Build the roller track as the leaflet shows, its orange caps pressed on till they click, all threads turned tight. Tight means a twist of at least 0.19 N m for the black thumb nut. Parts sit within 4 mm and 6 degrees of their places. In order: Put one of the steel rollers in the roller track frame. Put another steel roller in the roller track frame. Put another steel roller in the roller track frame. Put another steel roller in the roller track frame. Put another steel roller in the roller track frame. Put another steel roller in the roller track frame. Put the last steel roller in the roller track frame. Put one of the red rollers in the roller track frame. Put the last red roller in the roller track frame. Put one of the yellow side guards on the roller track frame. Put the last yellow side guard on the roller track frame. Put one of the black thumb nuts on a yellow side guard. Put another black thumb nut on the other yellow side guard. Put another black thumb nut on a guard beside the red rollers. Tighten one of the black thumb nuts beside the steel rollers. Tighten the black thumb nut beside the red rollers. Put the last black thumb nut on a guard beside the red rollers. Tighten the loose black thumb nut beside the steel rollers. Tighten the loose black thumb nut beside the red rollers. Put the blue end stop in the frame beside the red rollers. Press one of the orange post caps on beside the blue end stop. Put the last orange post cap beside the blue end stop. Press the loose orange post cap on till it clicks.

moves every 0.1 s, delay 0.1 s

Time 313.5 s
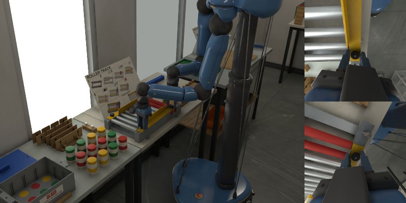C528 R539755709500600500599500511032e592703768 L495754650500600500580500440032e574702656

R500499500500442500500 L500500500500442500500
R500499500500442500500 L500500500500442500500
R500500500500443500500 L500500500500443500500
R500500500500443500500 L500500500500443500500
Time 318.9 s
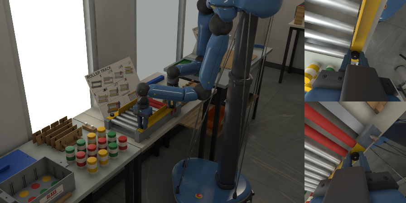C528 R539755708500600500600500498025e592703768 L495755650500600500571500430025e574702656

R500501501500535500507 L500500499500536501507
R500501501500511500500 L500500500500511501500
R500501501500480500500 L500500500500480500500
R500500501500455500500 L500500500500457500500
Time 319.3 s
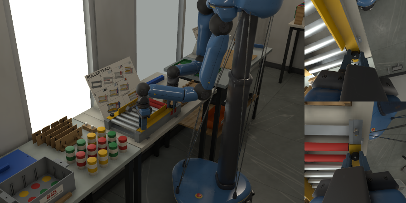C528 R539755709500600500592500462032e592703768 L495755650500600500541500409028e575702656

R500499500500445500500 L500500499500447500500
R500500500500443500500 L500500500500445500500
R500500500500442500500 L500499500500444500500
R500500500500443500500 L500499500500445500500
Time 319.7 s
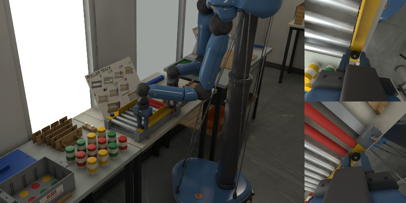C528 R539755709500600500590500543032e592703768 L495755650500600500594500466032e575702656

R500500500500443500500 L500500500500445500500
R500500500500443500500 L500500500500445500500
R500499500500442500500 L500500500500445500500
R500499500500442500500 L500500500500445500500
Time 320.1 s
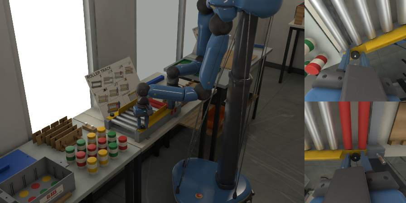C528 R539755709500600500525500597032e592703768 L495755650500600500588500547032e575702656

R500500500500443500500 L500500500500445500500
R501500500500443500500 L501499500500445500500
R501500500500443500500 L501499500501444500500
R500500500500443500500 L500500500501445500500
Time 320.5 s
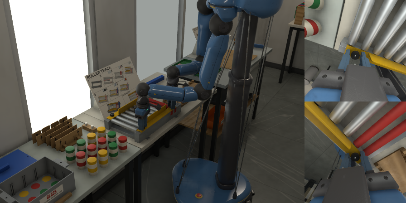C528 R539755709500600500442500581032e592703768 L495755650500600500523500597032e575702656

R500500500500443500500 L500500500500445500500
R500500500500443500500 L500500500500445500500
R500500500500443500500 L500500500500445500500
R500500500500443500500 L500500500500445500500
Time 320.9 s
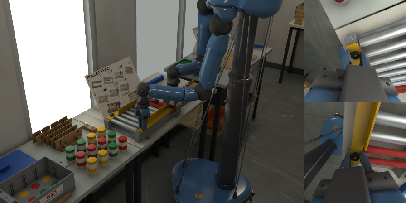C528 R539755709500600500400500508032e592703768 L495755649500600500443500582032e575702656

R500499500500442500500 L500499501500444500500
R500499500500442500500 L500499500500445500500
R500500500500443500500 L500500500500445500500
R500500500500443500500 L500500500500448500481
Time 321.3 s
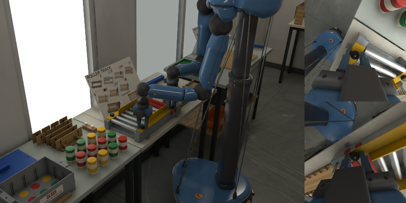C528 R539755709500600500431500428032e592703768 L495755650500600500401500511032e574702656

R500500500500443500500 L500500500500466501500
R500500500500446500481 L500500500500486501500
R501500500499465500500 L501500500500496500500
R501499500499486500500
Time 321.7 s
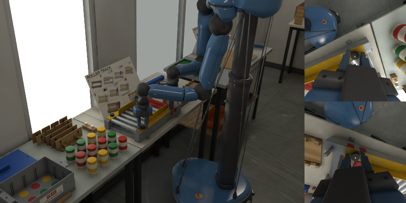C528 R539755708500600500504500400032e592703768 L495755650499600500405499469025e575702656

R500500501500496500500
hold
hold
hold
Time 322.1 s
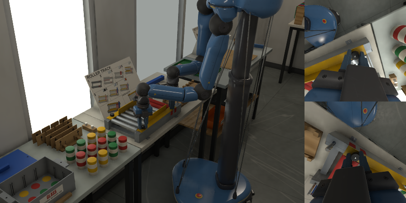C528 R539755709500600500511500401025e592703768 L495755650499600500405499469025e575702656

hold
R500500501500525500500 L500499500500523500500
R500500501500549500500 L500499500500546500500
R500500501501557500500 L500499500500554500500
R500500501501558500500 L500499500500554500500
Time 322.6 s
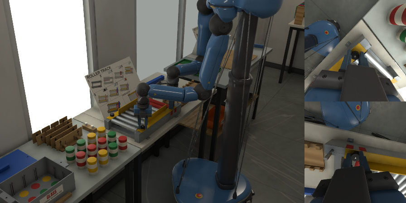C528 R539755709500600499455500411025e592703768 L495755650499600500403499524025e575702656

R500500500501558500500 L500499500500554500500
R500500500501558500500 L501499500500554500500
R500500500500558500500 L501499500499554500500
R500500501500557500500 L501499500499554500500
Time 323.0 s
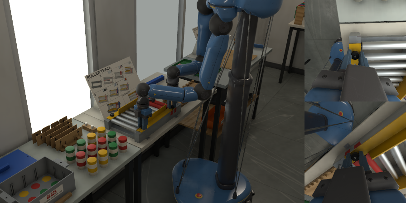C528 R539755709500600500402499478025e592703768 L495755650499600500451500587025e575702656

R500499501500557500500 L501499500499554500500
R499499501500557500500 L501499500499554500500
R499499500500557500500 L501499500499554500500
R499499500500558500500 L501499500499555500500
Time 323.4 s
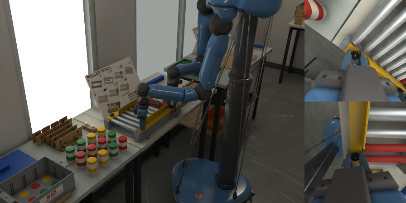C528 R539755709499600500420500561025e592703768 L495755650499600500531500595025e575702656

R499499500500558500500 L501499499499554499500
R499499500500558500500 L500499499499551500500
R499499500500557500500 L499499500500532500500
R499499500500553500500
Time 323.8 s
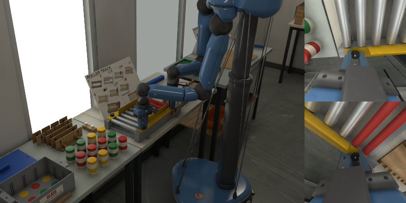C528 R539755708500600500496500600025e592703768 L495755649500600500584500554023e575702656

R500499501500534500500
hold
hold
hold
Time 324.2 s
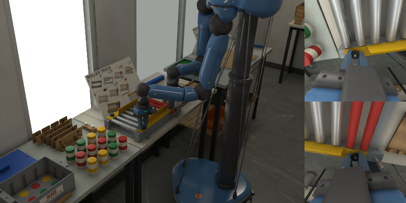C528 R539755709500600500525500597023e592703768 L495755649500600500585500553023e575702656

R500499500500520500500 L500499501500520500500
R500499500500536500500 L499499501500536500500
R500499500500527500500 L500499501500527500500
hold
